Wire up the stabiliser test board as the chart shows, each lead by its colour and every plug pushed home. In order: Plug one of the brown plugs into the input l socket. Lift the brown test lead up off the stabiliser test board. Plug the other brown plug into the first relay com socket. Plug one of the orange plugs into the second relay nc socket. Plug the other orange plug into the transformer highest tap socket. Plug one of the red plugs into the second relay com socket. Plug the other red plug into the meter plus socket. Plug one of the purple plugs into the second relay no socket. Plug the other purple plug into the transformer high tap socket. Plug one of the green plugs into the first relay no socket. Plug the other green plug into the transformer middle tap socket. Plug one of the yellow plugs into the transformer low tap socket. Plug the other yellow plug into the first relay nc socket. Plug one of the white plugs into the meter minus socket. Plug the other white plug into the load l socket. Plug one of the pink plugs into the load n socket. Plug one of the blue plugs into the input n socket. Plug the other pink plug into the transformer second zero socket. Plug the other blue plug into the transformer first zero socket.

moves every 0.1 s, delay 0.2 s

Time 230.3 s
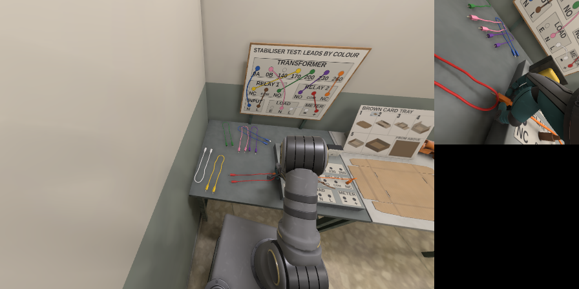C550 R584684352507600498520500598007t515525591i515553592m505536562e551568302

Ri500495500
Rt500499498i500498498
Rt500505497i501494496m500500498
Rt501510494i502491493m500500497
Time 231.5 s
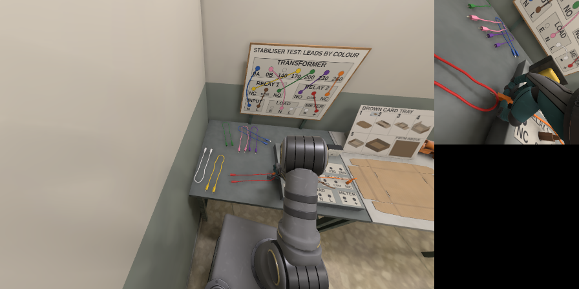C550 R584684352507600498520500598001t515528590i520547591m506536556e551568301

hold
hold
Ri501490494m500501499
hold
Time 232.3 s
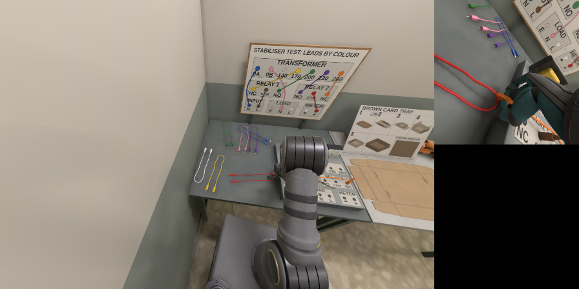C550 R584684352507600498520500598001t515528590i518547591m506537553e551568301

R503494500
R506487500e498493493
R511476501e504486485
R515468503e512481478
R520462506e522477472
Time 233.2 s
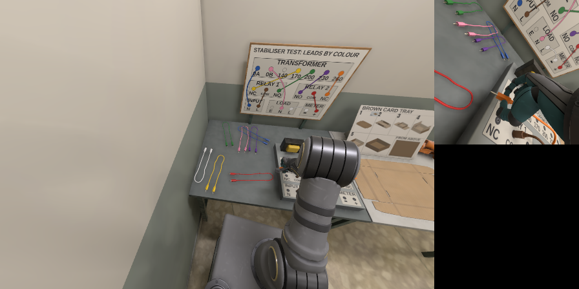C550 R591669353507600498520500598001t515528590i518547591m506537553e557559292

hold
Rt503511495
R500498500
R502486500
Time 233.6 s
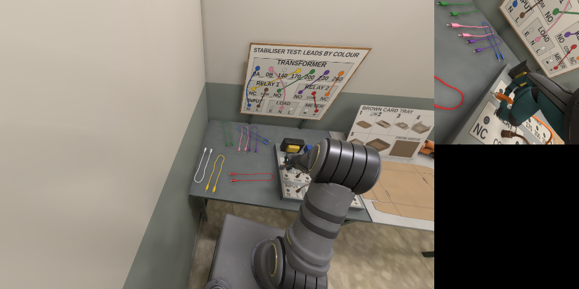C550 R594666354507600498520500598001t515528590i518547591m506537553e559558289

R507471500
R518459500499500496500
R530457501498501492500
R547465502497502487500
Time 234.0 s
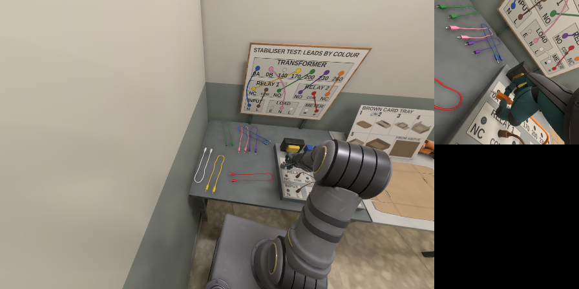C550 R594661354507600498520501598001t516528590i518547591m506537553e560556285

R560475502496503483500
R570486502495504480500
R571493502495504478500
R572498502494504477500
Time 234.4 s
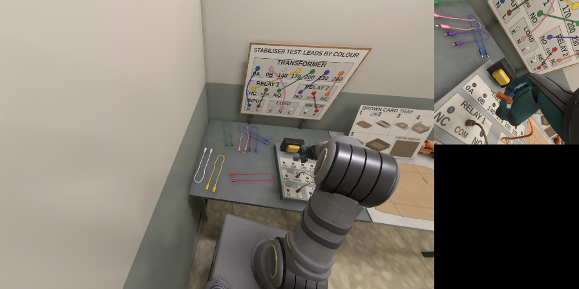C550 R610648355521598495522500598001t517528590i518547591m506537553e557554283

R573500502493504476500
R573503503493504476500
R573506503494504477500
R573511502494504478500
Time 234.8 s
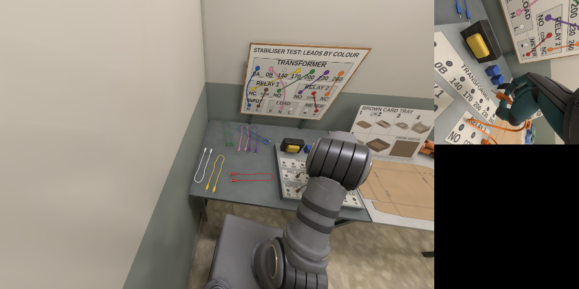C550 R637646355546588486527501596001t517528590i518547591m506537553e560561293

R571516502494503479500
R563527502494503481500
R552536501495502484500
R537543501497501489500
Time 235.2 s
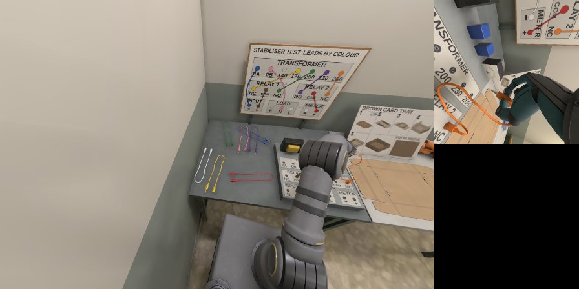C550 R664648356567571477532501595001t517528590i518547591m506537553e567577304

R525543500498501493500
R514539499
R506532500
R502519500
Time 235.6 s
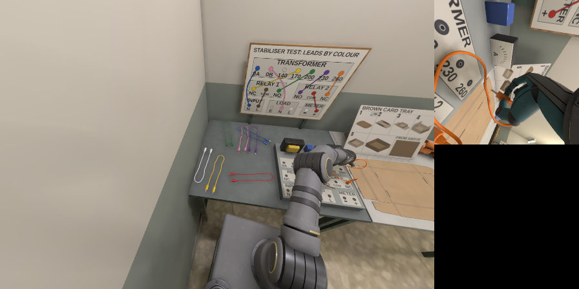C550 R680661356576558472534500594001t517528590i518547591m506537553e574598311

R501509499i500489493
hold
hold
hold
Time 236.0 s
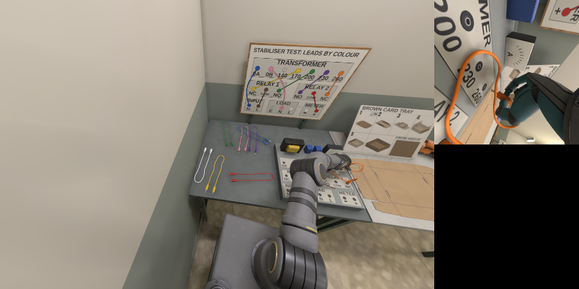C550 R681670356577557471535500594001t517528590i517547591m506537553e576606311

hold
R500503500
R499507500
R499508500
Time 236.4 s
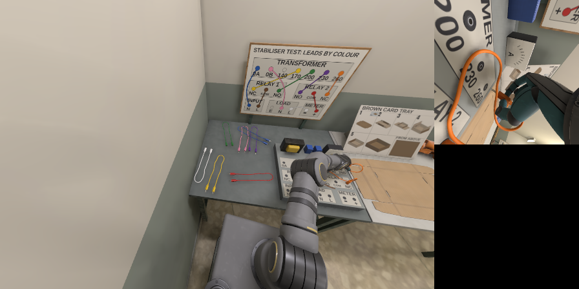C550 R681670356577557472535500594001t517528590i516547591m506537553e576606311

R500506500
R501504500
R501503500
R500503500
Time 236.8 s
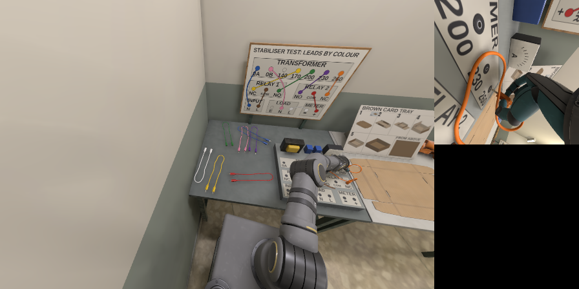C550 R681672356577557472535500594001t517528590i516547591m506537553e576607311

R499502500
R497502501
R495501502t499512495
R493501502e498494501
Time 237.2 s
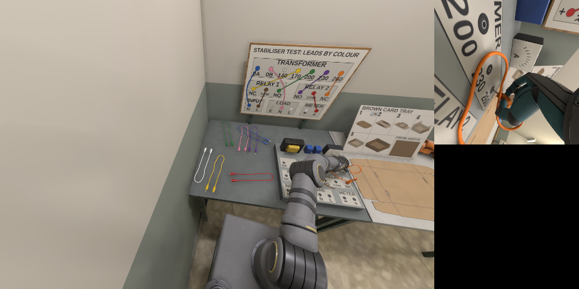C550 R681673356577557472535500594001t517528590i516547591m506537553e576608311

R493501502e498494501
Re499496500
hold
hold
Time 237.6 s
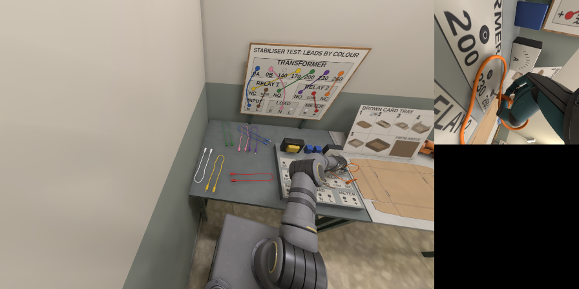C550 R679674357577557472535500594001t515529590i516547592m506537553e575607312

hold
R499500499t502514493i502485491
R498501499t503519488i504481486
R498503500t503520488i504480486
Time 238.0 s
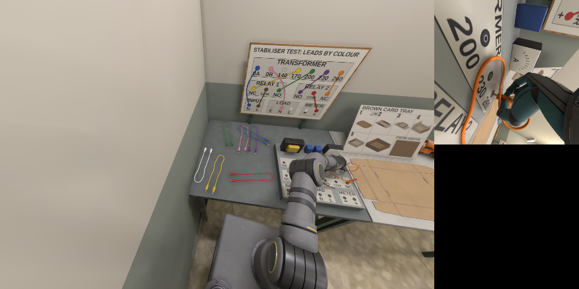C550 R679673357577557472535500594001t514529590i516548592m506537553e575607312

R498505500i504480485
R498507500
R499507500
R499508500
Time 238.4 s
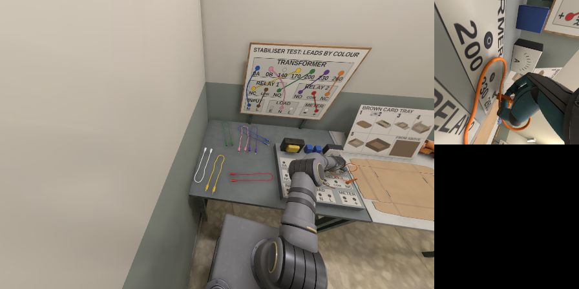C550 R678674357577557472535500594000t514529590i515547592m506537553e575607312

R499509500
hold
hold
hold
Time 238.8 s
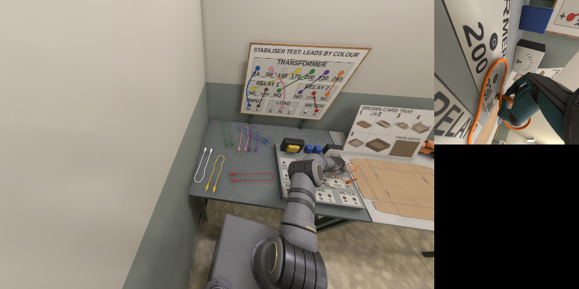C550 R678676357577557472535500594000t513530590i515548592m506537553e575608312

hold
R500500500t504518489i504482487
R501498500t503508496i502492494m500500504
R501497500500500500500t501497500i499505498m500499508
R501498500t500492502i498510500m500500507
R500498501t500491502i498510500m500500505
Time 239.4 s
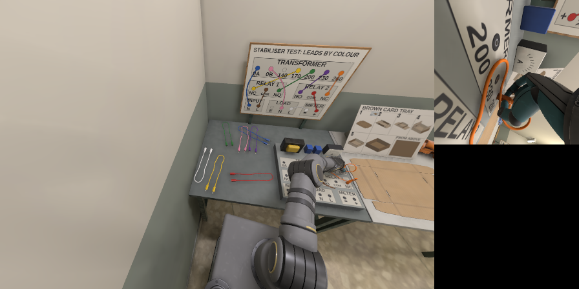C550 R678676357577557472535500594000t514529590i516548592m506537554e575609312

R497497501t500492502
R488491504t500498499i500502500m499500503
R477482508m500500501
R463472514i500499500
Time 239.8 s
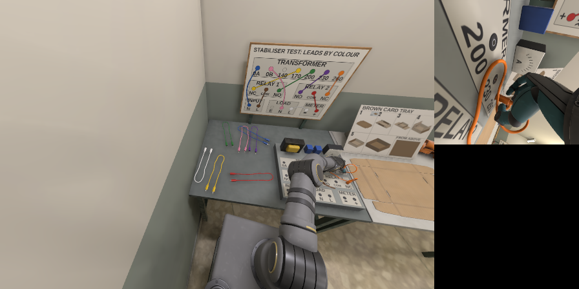C550 R678675357577557472535500594014t514521592i514558591m506537561e575608312

R453464516500500501500
R447456514502500505500t500501500
R445452509504499509500
R442453501505499515500
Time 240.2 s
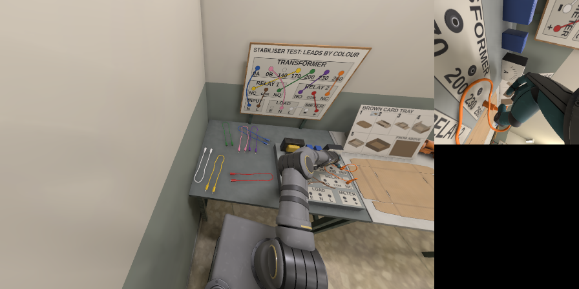C550 R667667362577557472534500594013t514521591i514557591m506537562e563601315

R438458495506498518500
R434470491506498521500
R431483489507497523500
R430494489507497525500
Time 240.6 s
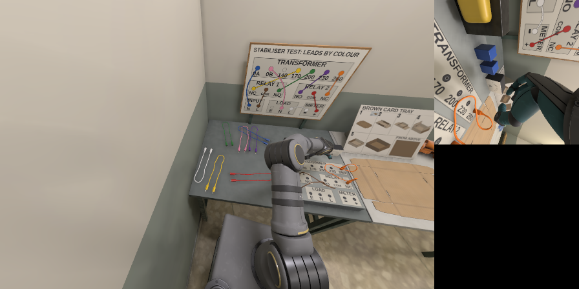C550 R645650364568570478532499595013t514522591i514557591m506537562e548582311

R429500490507497526500
R427502490507496527500
R426503490507496529500
R427503490507496529500
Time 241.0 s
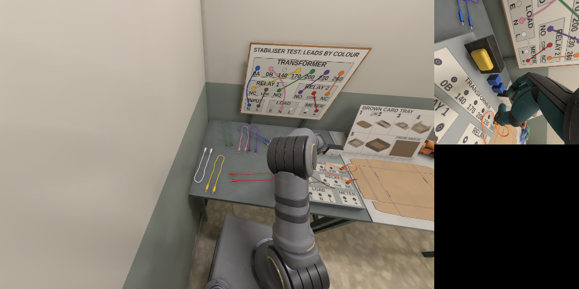C550 R619647361545588487529499596013t514522591i514557591m506537562e542564297

R428503491507496529500e507480469
R428503491507496529500
R427504491506496529500
R428504491506496529500
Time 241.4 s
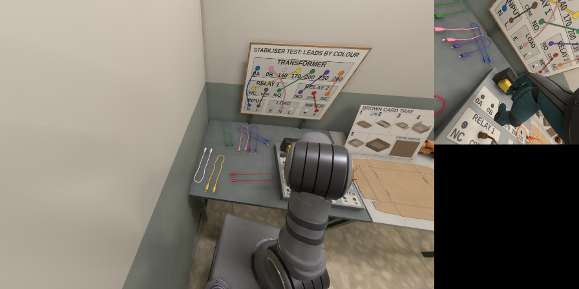C550 R591648357513599497524499597013t514522591i514557591m506537562e544554284

R429506491505496528500
R432514492505496526500
R436526493504496524500
R446540494504497522500e485521540
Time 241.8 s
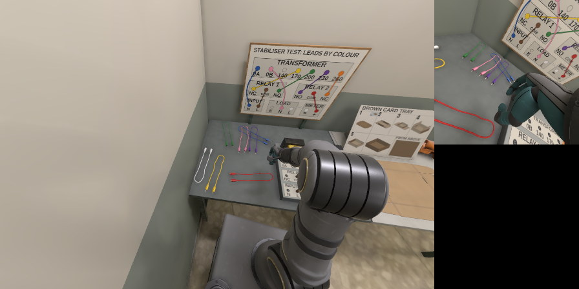C550 R564650354478597505520500598013t514522591i514557591m506537562e546550277

R457551496503498520500
R469552497503498517500
R477547498503499513500
R483538497502500508500
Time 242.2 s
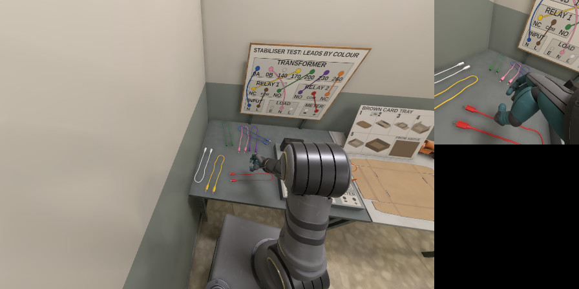C550 R542663352452587507515500599012t514522591i514557591m506537562e542556288

R486529498
R492517499
hold
hold
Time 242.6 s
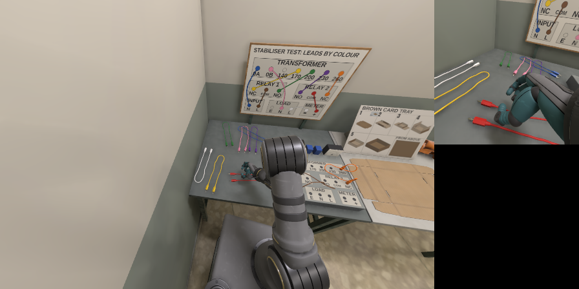C550 R534677351442581508514500599012t514522591i514557591m506537562e538568301

hold
R493506504500497500500
R485511508500494500500
R479516511500491500500
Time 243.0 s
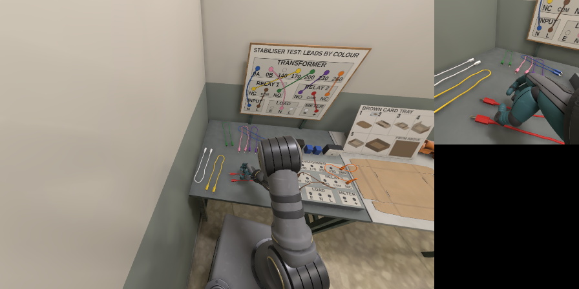C550 R533679351442581509514500599012t514522591i514557591m506537562e538570302

R479518511500491500500
R485519508500493500500
R491518505
R497514504
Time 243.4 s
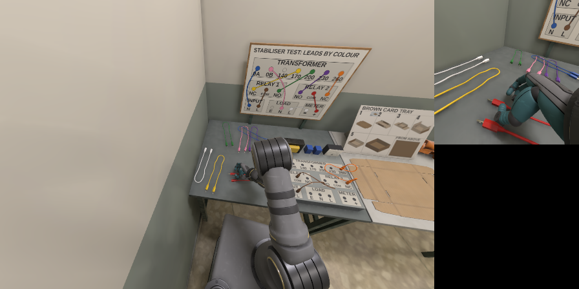C550 R526685354441581502504500600012t514522591i514557591m506537562e536575306

R499509504
R500506503500500500500
R501505501
R501503500
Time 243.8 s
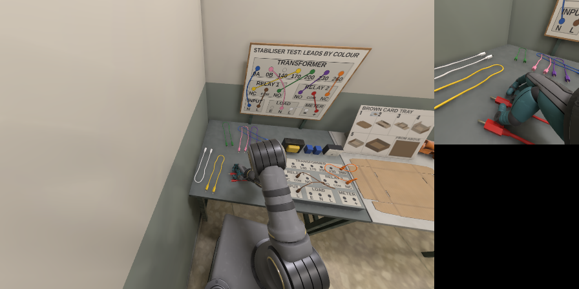C550 R524690356441581501502500600012t514522591i514557591m506537562e535581309

hold
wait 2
Rt500504500i500495500
hold
hold
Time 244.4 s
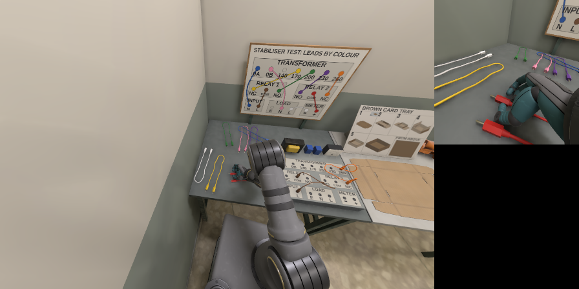C550 R524691356441581501502500600012t514522591i514557591m506537562e535582309

Rt500503500i500495500
Ri501495500
Rt500502500i501495500
Rt500498500i500499500
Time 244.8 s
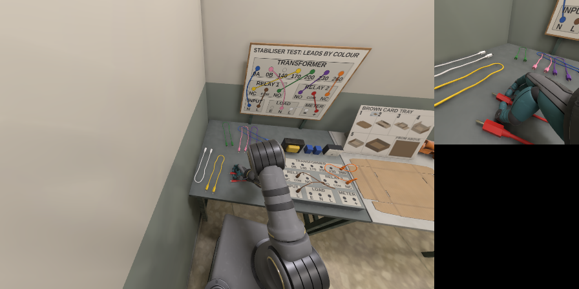C550 R524691356441581501502500600005t515526591i515551592m506537562e535582309

Rt500503497i500496497m500500499
Rt501509495i502492495m500500497
Rt501510495i502491495
Rt501507497i501494497m500500497
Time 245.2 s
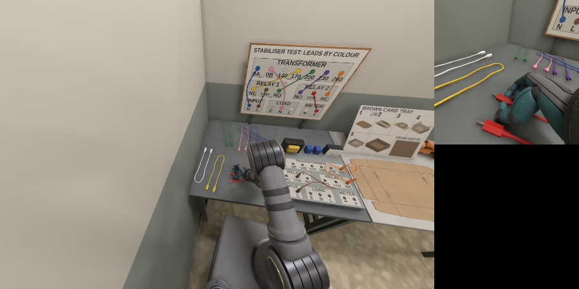C550 R524691356441581501502500600004t515526590i515548591m506537562e535582309

Rt500506498i500495498m500500497
Rt500505499
Rm500500497
hold
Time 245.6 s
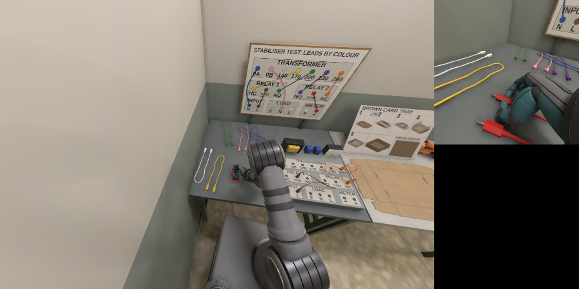C550 R524691356441581501502500600003t515527590i516548591m506537558e535582309

Ri501496498m500500498
Rt501505498i501495498m500500498
Rt501507497i501494497m500500498
R501491500m500501498
R502476500t501508497i501492497
R505458499500501498500t501506498i501494498
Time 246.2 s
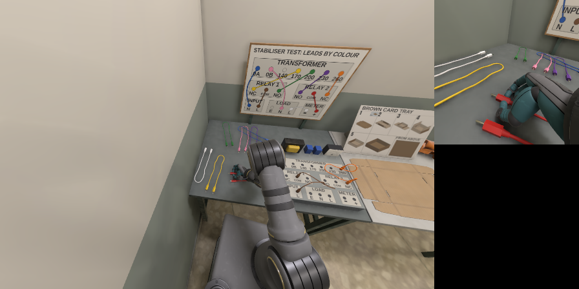C550 R524691356441581501502500600002t515527590i516548591m506537554e535582309

R507445498500503495500
R510435498499506491500i501494496
R511429498499507488500t501508496i502492495
R513430497498508486500t501509496i502491495
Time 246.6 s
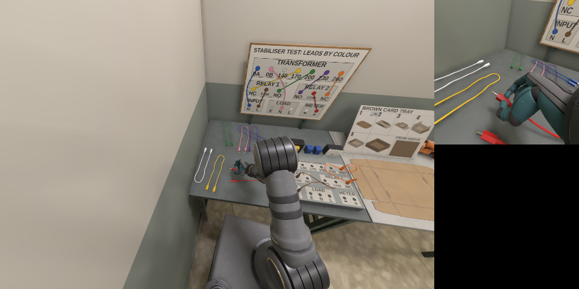C550 R526676356445583503504500600002t515528590i515547592m506538553e536570302

R515436496498508486500t501510495i502490494
R518444497498508487500t501512494i502489492
R519457498498507489500
R520469499499506491500t501513494i502488492
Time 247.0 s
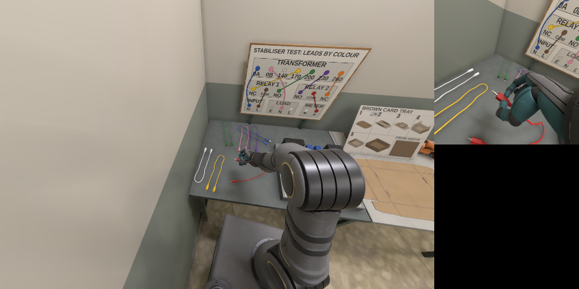C550 R531652355459591505514501599002t515528590i516547592m506538553e541551279

R519477499499505492500
R519480499499504493500t501511495i502489494
R519481498498504493500t500507497i501493496
R524483497497505492500t500506498i500494497
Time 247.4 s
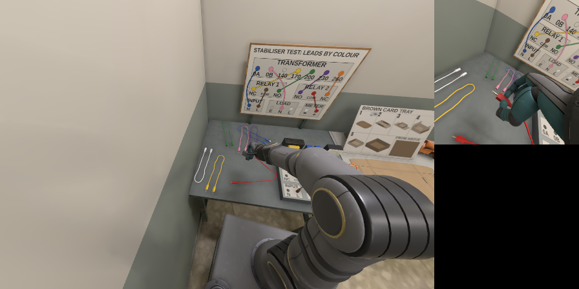C550 R538640354470595506521500598002t515528590i516547592m506538553e546547265

R533484496497506490500
R540485496497507488500i501493496
R547487494496508486500t501507497
R557491493494510484500t501508496i502492495
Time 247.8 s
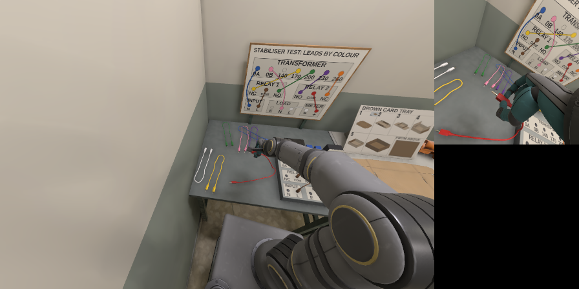C550 R547634352480598505527500596002t515528591i515547592m506538553e549546259

R567494492493512481500t501509495i502491494
R572497491491513480500t501511495i502490494
R573499491490514480500i502489493
R574501491489514480500t502513494i503488492
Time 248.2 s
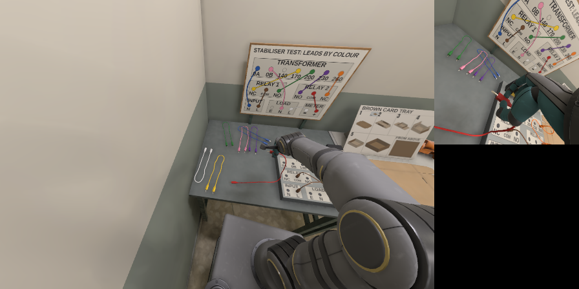C550 R569631349501600499539500592002t515528591i516547592m506538553e551546257

R574501491488513480500i503488492
R574501491488513481500
R574501491487513482500
R574502491487513482500
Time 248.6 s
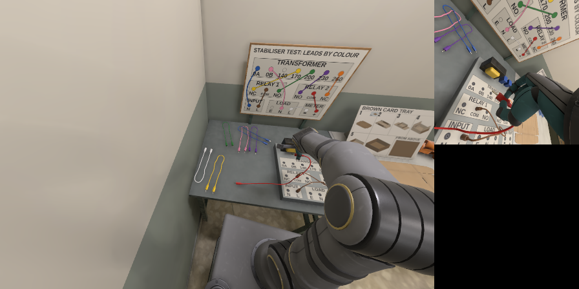C550 R596631346523596484555501584002t515528591i515547592m506538553e550547264

R574503491486512483500
R574505491486512484500
R574510491486511485500
R572517492487511487500
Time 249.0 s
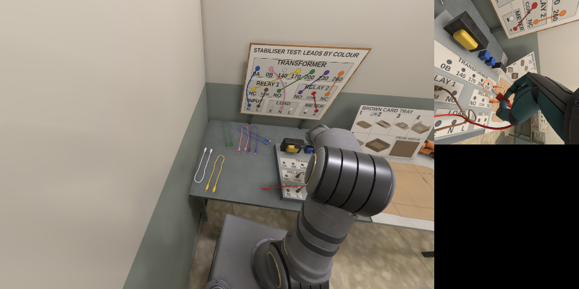C550 R623631342538585464567501574002t515528591i515547592m506538553e550551278

R567529492487510488500
R558543493487509489500
R547554494488508490500
R533560496489507492500
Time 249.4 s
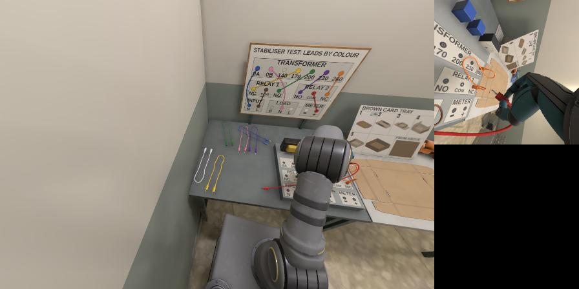C550 R648638338544571445577501563002t516528591i515547592m506538553e556563296

R522559498492505494500
R514553498495503496500
R509544498
R505535498
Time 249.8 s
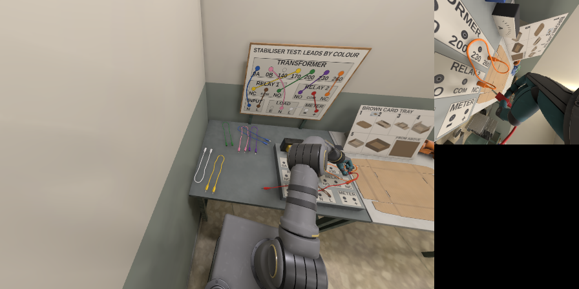C550 R660657337545559433583500556002t516528591i515547592m506538553e564585310

R502524499t500509495i502490494
R501513500t499505497i501493496
hold
R500501500
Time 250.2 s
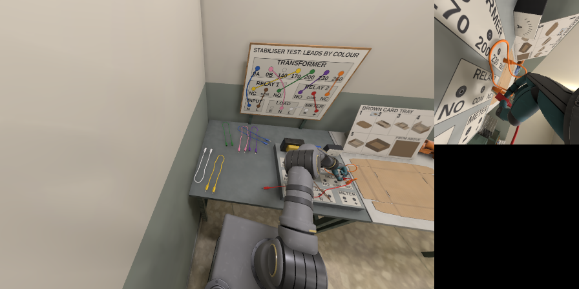C550 R662669336545558432583500556002t516528591i516547592m506538553e567596313

hold
hold
hold
R497502502
R495504505
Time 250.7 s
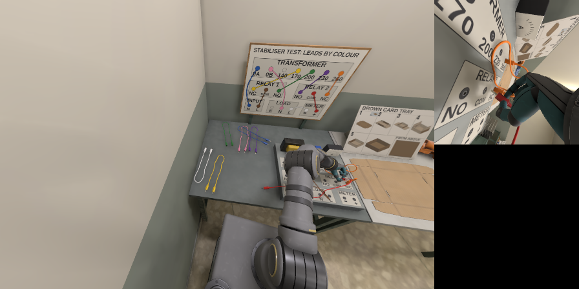C550 R662670336546558432583500556002t515527591i515547592m506538553e567597313

R495506505
R498506502
R499506500
R500505499
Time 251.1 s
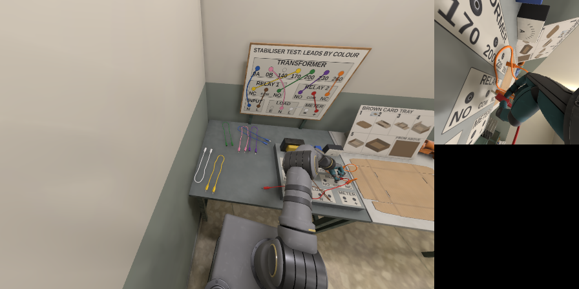C550 R660671338546558432583500556002t515527591i515547592m506538553e567598313

R501504499
R502503499
R501503500
R500503500t501507498
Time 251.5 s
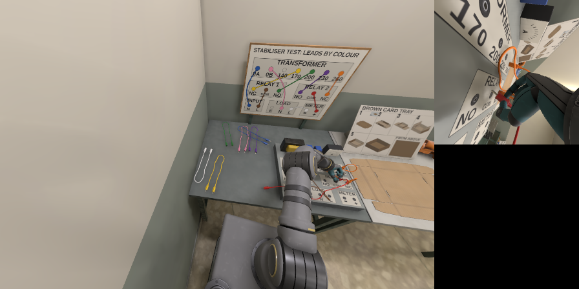C550 R661673337546558432583500556002t515527591i515547592m506538553e567599314

R500503498t502508497i502492495
R501503496t502509496i502491494
Rt502511495i502490493
R501502498t502512495i502488493
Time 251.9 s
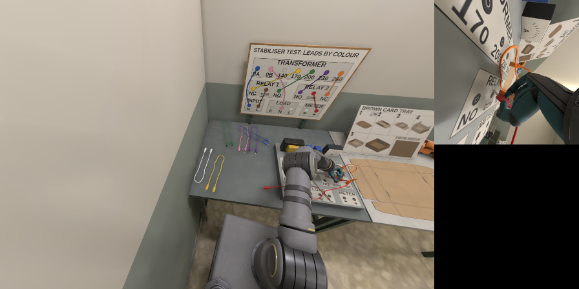C550 R661674337545558432583500556002t514527591i516547592m506538553e567600314

Rt502513494i502487492
hold
hold
hold
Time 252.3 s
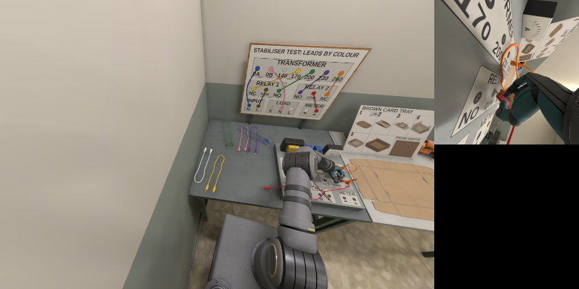C550 R661674336545558432583500556002t515527591i516547592m506538553e567600314

hold
hold
R500501501t502516491i503486490
R500502501t503521487i504482486
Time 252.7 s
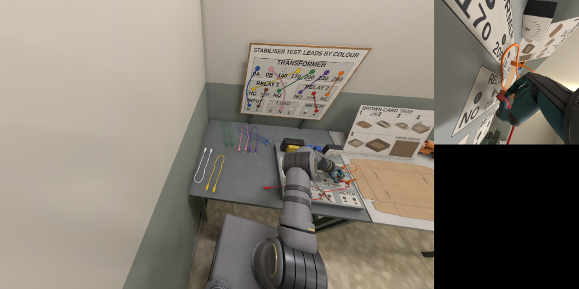C550 R661674336546558432583500556002t515527591i516547592m506538553e567600314

R499504501t503522486
R499506501i504481485
R499508502
R499510502
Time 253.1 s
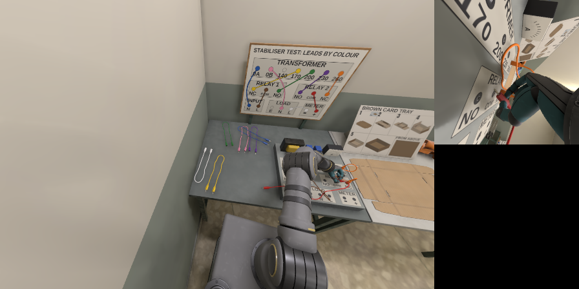C550 R661674336545558432583500556002t515527591i516547592m506538553e567600314

R498511502
R499510501
hold
hold
